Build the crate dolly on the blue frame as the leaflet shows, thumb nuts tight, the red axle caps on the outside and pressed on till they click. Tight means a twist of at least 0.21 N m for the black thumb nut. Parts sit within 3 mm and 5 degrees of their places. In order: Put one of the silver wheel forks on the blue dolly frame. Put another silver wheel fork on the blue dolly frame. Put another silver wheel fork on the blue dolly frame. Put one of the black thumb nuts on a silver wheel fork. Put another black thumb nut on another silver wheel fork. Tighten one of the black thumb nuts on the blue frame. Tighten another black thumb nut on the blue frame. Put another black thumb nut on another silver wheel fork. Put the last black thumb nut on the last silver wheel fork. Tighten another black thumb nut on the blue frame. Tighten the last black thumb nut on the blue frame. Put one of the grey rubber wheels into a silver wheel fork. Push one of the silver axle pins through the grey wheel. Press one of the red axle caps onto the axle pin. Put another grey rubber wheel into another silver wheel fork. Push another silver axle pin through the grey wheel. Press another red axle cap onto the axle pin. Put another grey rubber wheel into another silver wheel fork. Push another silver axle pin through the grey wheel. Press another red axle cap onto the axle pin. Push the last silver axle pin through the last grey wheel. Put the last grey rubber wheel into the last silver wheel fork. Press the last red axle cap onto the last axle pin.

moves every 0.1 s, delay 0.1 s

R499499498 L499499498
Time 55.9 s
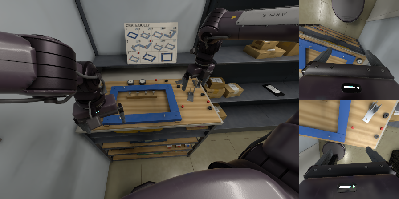C548 R556601359500600500594500534110e593514295 L460595299500600500406500466110e426486236

R499497498 L499498498
R500492498e498493502 L500493499e501494503
R500485499e498486502 L500486499e501486503
R500480499e498481502 L499480498e501481502
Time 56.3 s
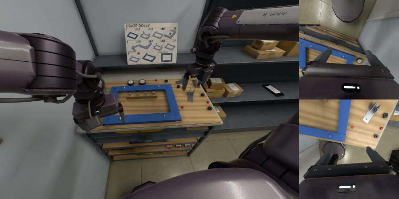C548 R556600359500600500594500534110e593515295 L460595299500600500406500466110e426487235

R499475498e497478501 L499476498e500480500
R499475498e497478501 L499476498e500480500
R499477498e497479502 L499477498e501480501
R500478498e498480502 L500478499e501480502
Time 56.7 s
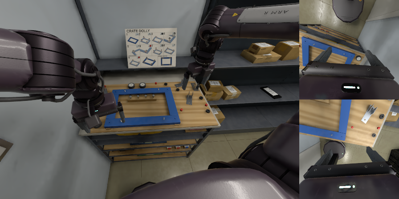C548 R556599359500600500594500534110e593514295 L459593299500600500406500466110e426487235

R500480499e498481503 L500481499e501481504
R499481499e498481503 L499482498e501481504
R499479499e498479502 L499479498e501480502
R499478498e498479502 L499478498e501480502
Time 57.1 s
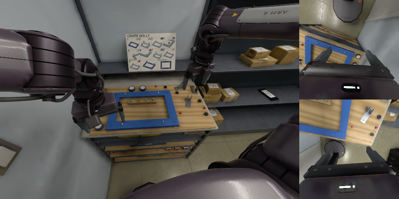C548 R556599359500600500594500534110e593515295 L459594299500600500406500466110e426487235

R499478498e498479502 L499479498e501480503
R500479498e498480502 L499480498e501480504
R500479498e498479502 L500479499e501480503
R500480498e498480502 L500480499e501481503
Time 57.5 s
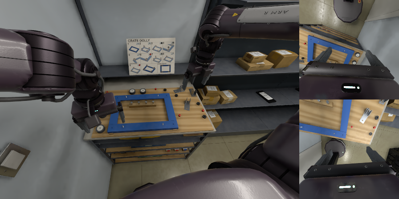C548 R556599359500600500594500534110e593515295 L459594299500600500406500466110e426487235

R499483498e498481503 L499484498e501482505
R499489498e498486504 L499490498e501485507
hold
hold
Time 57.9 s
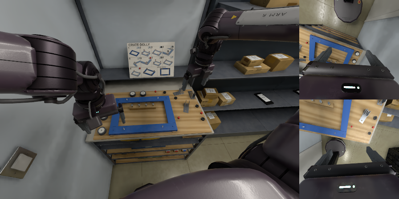C548 R556601359500600500594500534110e593514295 L460595299500600500406500466110e426487236

hold
hold
hold
B501499498
B504492487
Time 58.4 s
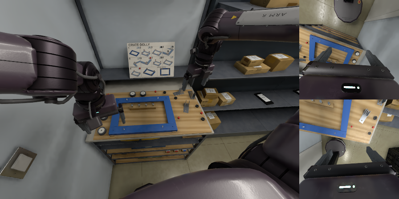C548 R556601359500600500594500534110e593514295 L460595299500600500406500466110e426486236

L500499499 B509482471
B515472455
B518465443
B519462438
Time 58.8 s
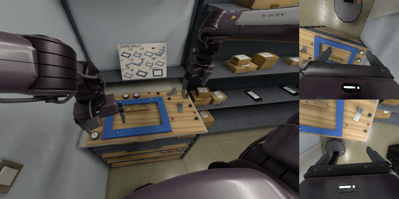C547 R557600360501600500594499534110e596514298 L460595300501600500406501466110e429487238

B519463440
B516468449
B511477462
B506488479
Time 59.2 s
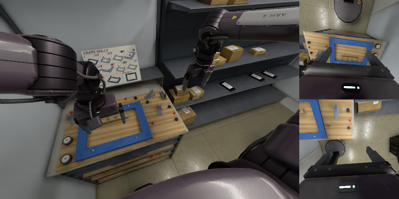C548 R556601358499600499594501534110e592514292 L459595298499600499406499466110e424486233

B504495489
B508493483
B516485467
B524476451
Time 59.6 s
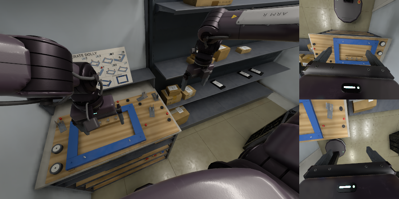C547 R555599359500600500594499534110e594514297 L459595299500600500406500466110e426487237

B528470441
B530468438
B528471442
B522477453
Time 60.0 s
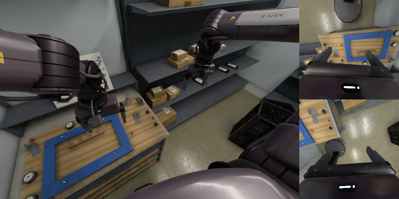C548 R557601359500600499594500534110e594514294 L460596299500600499406499466110e427487235

B514485468
B506493485
B506497489
B514494477
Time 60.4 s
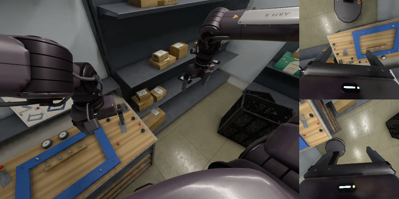C548 R555600357500600500594500534110e592514293 L458595297499600500406499466110e423486232

B525487459
B533481446
B537478440
B537479440
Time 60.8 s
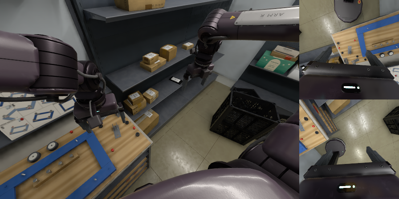C547 R557600360501600500594499534110e595514299 L460595300500600500406500466110e429487240

B532481446
B524486458
B514492475
hold
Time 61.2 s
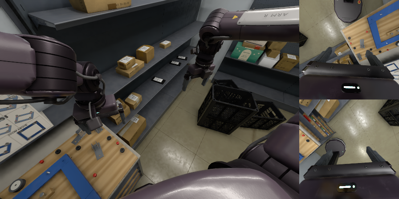C548 R556601357500600499594501534110e593514291 L459595297499600499406499466110e425486231

hold
hold
hold
hold
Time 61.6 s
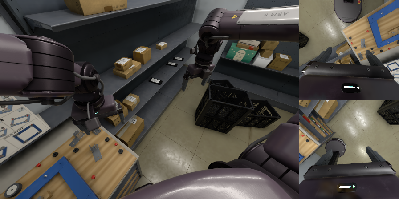C548 R556600359500600500594500534110e594514296 L459595298500600500406500466110e426487236

hold
hold
hold
hold
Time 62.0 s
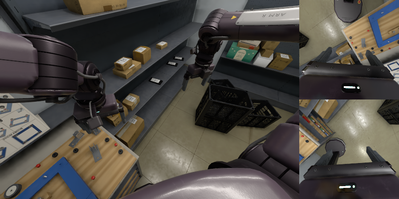C548 R556601359500600499594500534110e593514294 L460595299500600499406499466110e426486235

hold
L496502500501495500460e493505508
L493507503502488499460e483509512
L485515507503481498460e473516517
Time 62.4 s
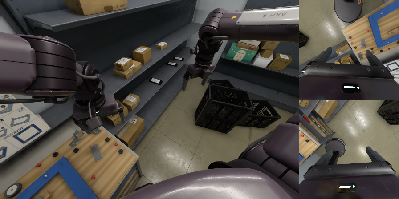C548 R556600359500600500594500534110e593514296 L459595299500600501407500463110e425487237

L476522510503476498460e464523521
L468529512503473497464e458532522
L464533514504472496500e455539520
L462534515504473497500e455544517
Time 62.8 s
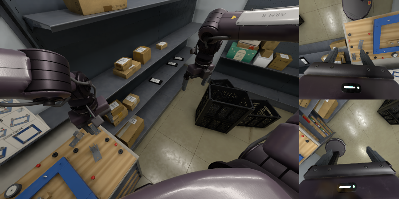C548 R556601359500600500594500534110e593514295 L450605304502600505425505434063e409497244

R500499498 L463533515504473497500e458547513
L464534515503474496500e461550507
L464534515503475496500e466551502
L464534515503475496500e474545499
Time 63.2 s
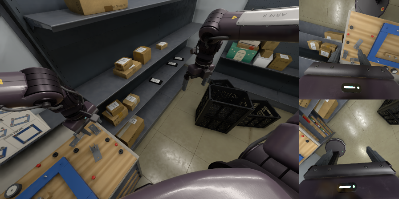C548 R557601359500600500594500534110e594514295 L434620311505599511458512410056e390517248

L463533516503475495500
L464533516503476494500e485533497
L464534515503476494500e486535496
L464534515502475494500
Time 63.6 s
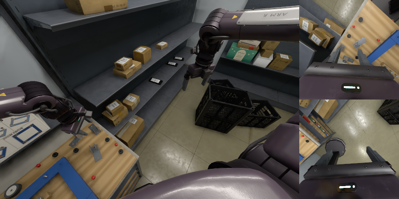C548 R557600359500600500594500534110e594514295 L418636318508598517496517402056e381534247

L464533516502475494500
L464533517502476493500
L464533516502476493500
L465533516502475492500
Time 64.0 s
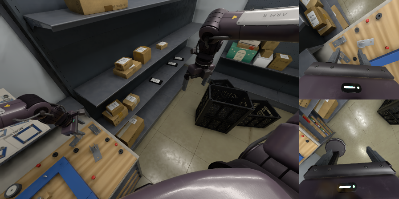C548 R557600359500600500594500534110e594514295 L402651326510597522535517408056e378547246

L466533516502475492500
L465533516502475491500
L466532516502474491500
L471529514502475491500
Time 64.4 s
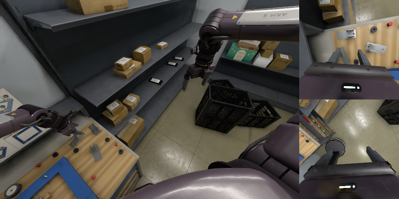C548 R557600359500600500594500534110e594514295 L386667333512595528569512429056e379559249

L477525512502477491500
L485518508501482492500
L494512505501487495500
L499505502501493498500
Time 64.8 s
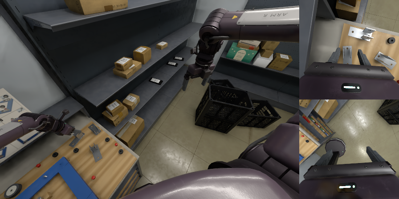C548 R557600359500600500594500534110e594514294 L375679338514593533590502456056e383571253

L500500499501498499500
hold
L501499499
hold
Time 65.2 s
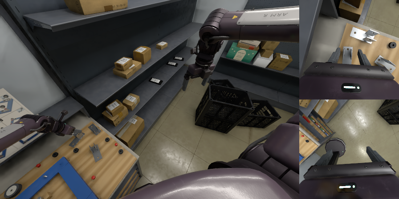C548 R557600359500600500594500534110e594514295 L374680338515593535593500462056e383573253

hold
L501498499
L502498498
L501498498
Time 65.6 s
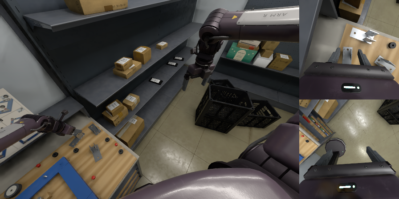C548 R557600359500600500594500534110e594514295 L374680339515593535592500462056e383573253

hold
hold
hold
L497499494
L493500491500499500500
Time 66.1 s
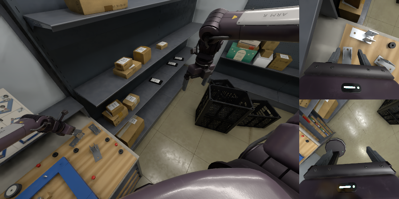C548 R557600359500600500594500534110e594514295 L374680338515593535592500462056e383573253

L494499493
hold
L500499498
hold
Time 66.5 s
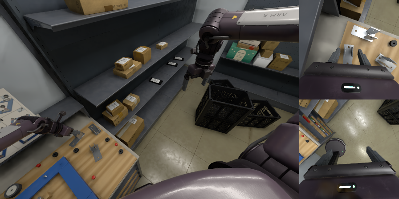C548 R557600359500600500594500534110e594514295 L372680337514593535593500463056e382572251

hold
hold
hold
L500499498
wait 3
L501506499
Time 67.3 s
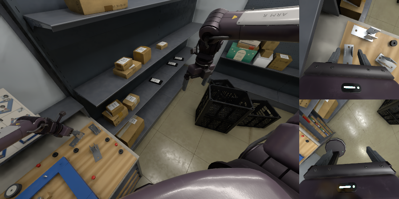C548 R557600359500600500594500534110e594514295 L372680336514593535593500463056e382572251

L501512499
L501514498
L501513499
L501512499
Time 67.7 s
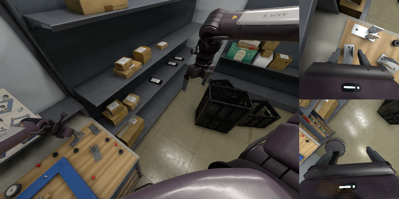C548 R557600359500600500594500534110e594514295 L372685336514593535593500463056e384575253

L501511499500499501500
L500510498
L501508499
L500504498
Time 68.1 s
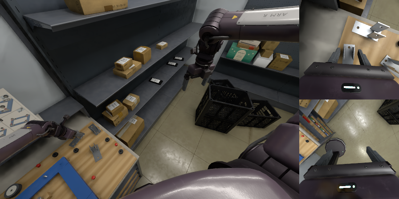C548 R557600359500600500594500534110e594514295 L372690336513593535593500463056e387579254

hold
hold
hold
L501499499500500500460
L501499499500500500460
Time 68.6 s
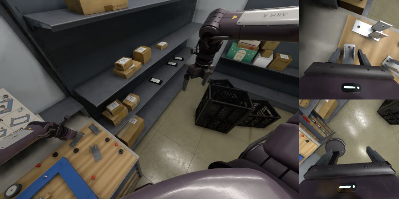C548 R557600359500600500594500534110e594514295 L372691336513593535593500464056e387580255

L501499498500500500460
hold
hold
L500499499500500500460
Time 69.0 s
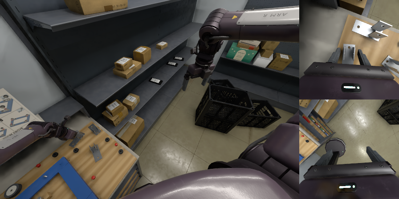C548 R557600359500600500594500534110e594514295 L372692336513593535593500464049e387580255

L500499499500500500465
hold
L501494498
L501485498
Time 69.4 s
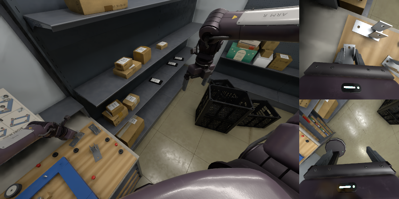C548 R557600359500600500594500534110e594514295 L372692337513593535593500463031e388581255

L500472499
L500461497501501500500
L500457489500502500500
L501458477500504500500
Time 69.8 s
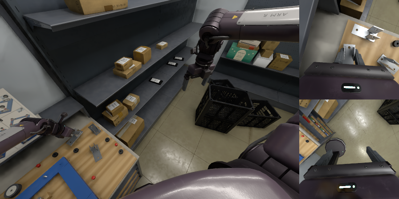C548 R557600358500600500594500534110e594514294 L372681336513593535593501463031e382573250

L501468465500506500500
L500483453499506499500
L500494447499507499500
L500498446500507500500
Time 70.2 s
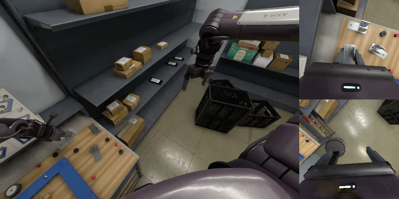C548 R557600358500600500594500534110e594514295 L372668322516593534590501456031e373562235

L500500446500507500500
L500500446500507499500
L501502449500507499500
L501506453500506500500
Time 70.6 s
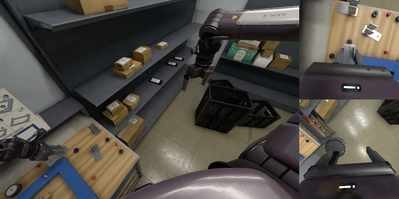C548 R557600359500600500594500534110e594514295 L372668299519593532585501447031e370560215

L501512466499505500500
L500517483499503500500
L500515495500502500500
L501507499
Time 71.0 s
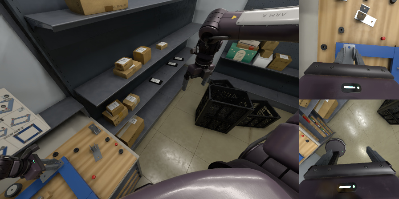C548 R557600359500600500594500534110e594514296 L372673285522593530581500441031e370561207

hold
hold
hold
hold
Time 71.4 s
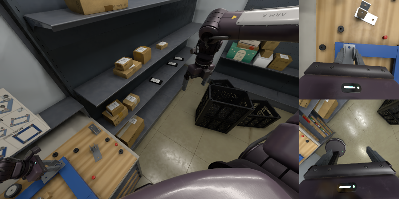C548 R557600359500600500594500534110e594514295 L372675284522593530580500440031e370561206

hold
L501498501
hold
hold
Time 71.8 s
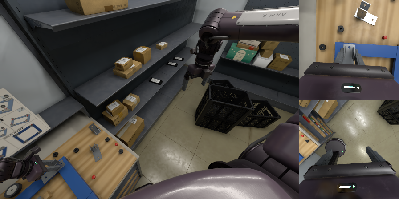C548 R557600359500600500594500534110e594514295 L372675285522593530580500440031e370561207

hold
hold
L494501500500499500500
L487503502
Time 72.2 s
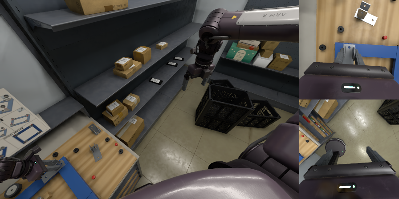C548 R557600359500600500594500534110e594514295 L372675285522593530580500440031e370561207

L486503504
L487503503500499500500
L490503502
L493502500
